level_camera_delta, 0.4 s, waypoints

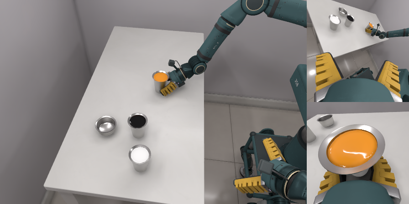R 39 817 824, -84 48 -25, -28 0 96, 52. L 248 560 297, -40 56 72, 62 -42 67, 87. Camera 840, 0 75 67, 100 -1 0

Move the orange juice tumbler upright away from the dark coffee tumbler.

R500488500500500500484 L500500500500500500501
